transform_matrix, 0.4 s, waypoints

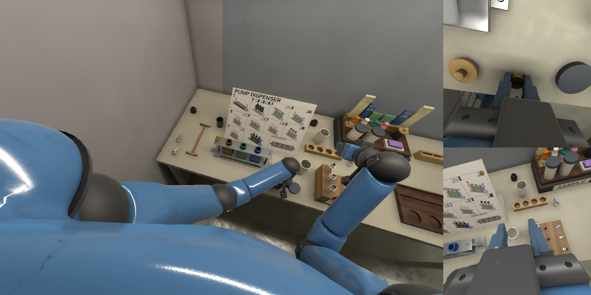R 541 -311 1124, 71 -3 -70, -4 -100 0, 40. L 454 -148 816, 0 0 -100, -2 -100 0, 23. Base. Head 18 58. Camera 96 21 1653, 50 16 -85, 31 -95 0
right matrix: 0.704 -0.041 0.709 0.541 -0.028 -0.999 -0.030 -0.311 0.710 0.002 -0.705 1.124; gripper: 0.040
left matrix: 1.000 -0.018 -0.001 0.454 -0.018 -1.000 -0.001 -0.148 -0.001 0.001 -1.000 0.816; gripper: 0.023
base: 0.000 0.000 0.000
head: 0.310 1.017

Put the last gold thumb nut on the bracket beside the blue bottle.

right matrix: 0.704 -0.041 0.709 0.541 -0.028 -0.999 -0.031 -0.311 0.710 0.002 -0.704 1.124
left matrix: 1.000 -0.009 0.001 0.480 -0.009 -1.000 -0.003 -0.131 0.001 0.003 -1.000 0.920; gripper: 0.014
head: 0.308 1.017
